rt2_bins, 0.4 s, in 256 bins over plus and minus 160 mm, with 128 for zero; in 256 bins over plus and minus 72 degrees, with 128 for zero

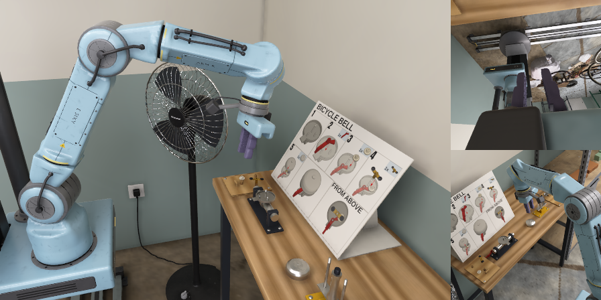R 520 -128 272, -22 -5 -97, 12 -99 3, 24. Camera 281 -826 642, 24 86 -45, 96 -27 1

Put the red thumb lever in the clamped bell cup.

0 167 172 79 128 135 131 171
